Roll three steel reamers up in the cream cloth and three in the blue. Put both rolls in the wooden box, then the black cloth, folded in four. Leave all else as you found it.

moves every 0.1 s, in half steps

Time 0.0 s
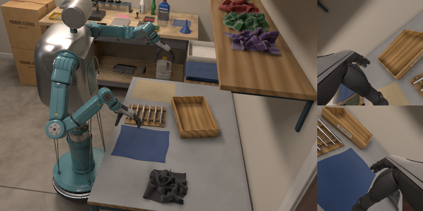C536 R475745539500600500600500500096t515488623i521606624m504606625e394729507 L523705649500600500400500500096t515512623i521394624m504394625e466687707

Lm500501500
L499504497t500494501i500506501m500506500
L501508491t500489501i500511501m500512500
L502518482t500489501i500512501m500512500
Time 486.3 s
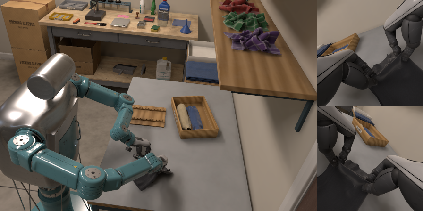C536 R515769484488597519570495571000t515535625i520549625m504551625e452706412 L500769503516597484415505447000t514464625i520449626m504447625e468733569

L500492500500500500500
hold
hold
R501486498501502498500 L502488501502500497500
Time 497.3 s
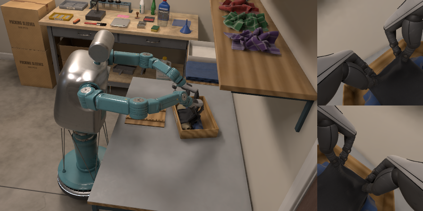C536 R577761592515596524596480520000t515535625i520549625m504551625e490711530 L575761616518596479402519503000t514463625i520449626m504447625e496725685

R525528501498500503500 L526528504498500503500
R522526502500500504500 L524528503500500504500
R522524502500500504500 L521524504500500504500
R521524501500500504500 L518522502500500504500
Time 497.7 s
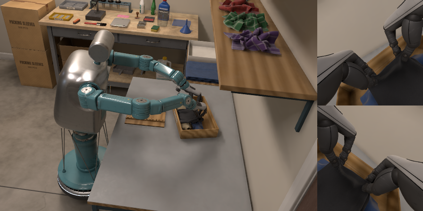C536 R582766593512596524596483520000t515535625i520549625m504551625e493715536 L579766617515596478401516503000t514463625i520449626m504447625e496727680

R516522501500500504500 L515520502500500504500
R514520500500500504500 L515522502500500504500
R513520501500500504500 L515520502500500504500
R513518501500500504500 L512518503500500504500
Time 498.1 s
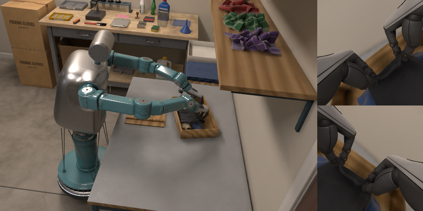C536 R585771593508597524597487521000t515535625i520549625m504551625e495719542 L583771617511597478401512503000t514463625i520449626m504447625e495729674

R509514501498502503500 L509512501500500504500
R506508501498500503500 L506508501
R503504499499500502500 L503504499
hold
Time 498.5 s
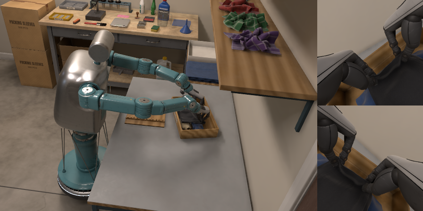C536 R586773593505597523597490521000t515535625i520549625m504551625e495721546 L584773617509597478401510503000t514463625i520449626m504447625e495729671

hold
hold
hold
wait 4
R494486499501500498500 L494486499
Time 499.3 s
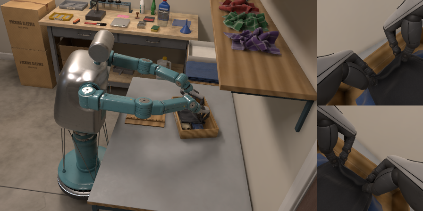C536 R586773593506597523597489520000t515535625i520549625m504551625e495721545 L584773617510597478401510503000t514463625i520449626m504447625e495729671

R487470499 L488468497499500497500
R478450498500500496500 L478448498501500494500e506476544
R471436498500500493500e485448453 L471436498501500494500e505468548
R465430495501500491500e479448450 L464432497501500494500
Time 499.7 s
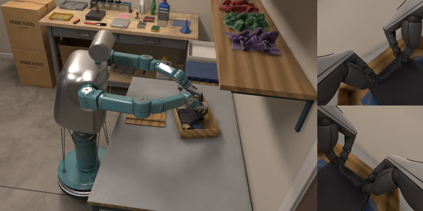C536 R582763593509597523597486520000t515535625i520548625m504551625e493714538 L580763617513597478401514502000t514463625i520449626m504447625e496724679

R464432494501500494500e478452456 L463434496500500493500
R464440494501500494500 L464440494500500493500
R463446496500500496500 L464446497500500496500
R462448497500500496500 L463448496502500497500
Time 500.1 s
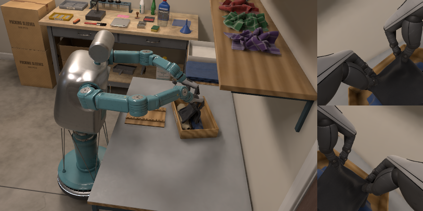C536 R575750592515596524596481520000t515535625i520548625m504551625e488705529 L572750616518596478402519502000t514463625i520449626m504447625e496719686

R460450496501500494500 L460448496501500494500
R457454494 L457454494
R454458495500498496500 L455458496500500496500
R454466495e473474471 L454466495
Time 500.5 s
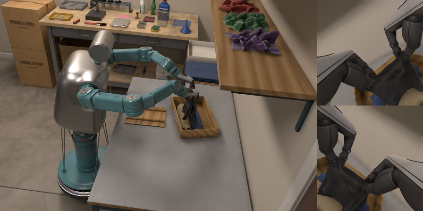C536 R566740591519595524595476520000t515535625i520548625m504551625e483700521 L563740615522595479403523502000t514463625i520449626m504447625e496715690

R452474494 L451474496
R447480495500500500500 L445480494
R440488494 L441488492
R437488492 L439490493e498484511
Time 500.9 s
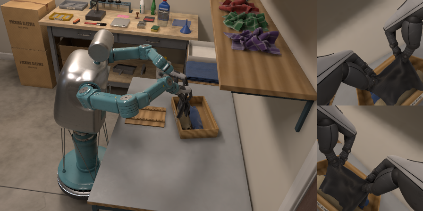C536 R554736590520595525595475520000t515535625i520548625m504551625e477697515 L552736614523595479403524502000t514463625i520449626m504447625e495713693

R434490492 L436490493
R440494494 L440494494
R449498494e477494481 L448498493
R458506495501500503500e478494482 L458506495
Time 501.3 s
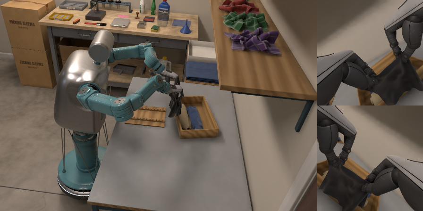C536 R542734588520595525595475520000t515535625i520548625m504551625e471696509 L539734612523595479403524502000t514463625i520449626m504447625e495711695

R467516496500500504500 L466516498501502503500
R476524497499500506500 L476524497501500506500
R484532499499500506500 L485530498500500507500
R494530499499500506500 L494530499499500506500
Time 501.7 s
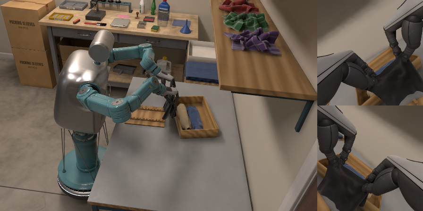C536 R536739588517596524596478520000t515535625i520548625m504551625e469697507 L533739612520596479402521502000t514463625i520449626m504447625e495713695

R502528501 L502528501500500504500
R506528501500500504500 L506528501500500504500
R509526501500500504500 L509526501500500504500
R509520501 L509520501
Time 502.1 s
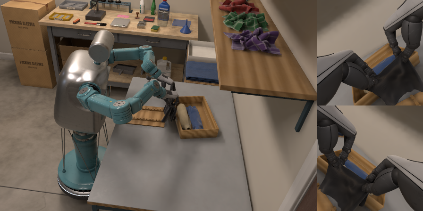C536 R537745588513596524596482520000t515535625i520548625m504551625e471699507 L534745612517596478402518502000t514463625i520449626m504447625e495716695

R506514501 L506514501
R503506499
hold
L500500500
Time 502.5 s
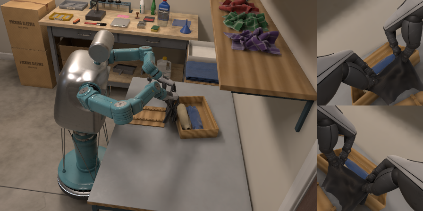C536 R538747588513596524596482520000t515535625i520548625m504551625e471700508 L535747612517596478402517502000t514463625i520449626m504447625e495717695

R500500500
hold
hold
hold
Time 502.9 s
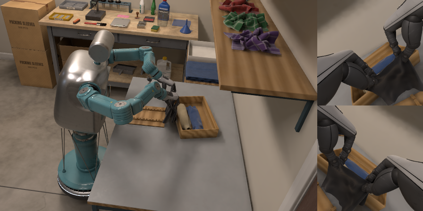C536 R538747588513596524596482520000t515535625i520548625m504551625e471700508 L535747612517596478402517502000t514463625i520449626m504447625e495717695

hold
hold
hold
hold
